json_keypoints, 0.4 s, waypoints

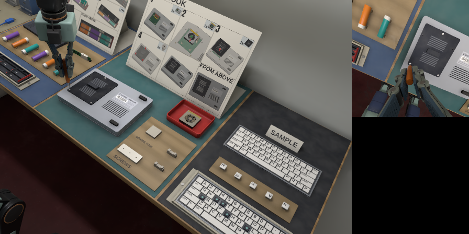R 457 81 112, -1 1 -100, 66 -75 -1, 11. Base. Camera 21 -596 739, 59 35 -73, 59 -80 9
{"arm": {"points": [457.9, 80.5, 232.0, 446.8, 93.1, 112.2, 467.5, 69.6, 111.9]}, "base": [0.0, 0.0, 0.000]}

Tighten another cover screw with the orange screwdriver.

{"arm": {"points": [456.6, 83.0, 227.0, 459.1, 96.9, 107.1, 452.9, 71.7, 106.9]}, "base": [-0.2, 0.1, 0.000]}
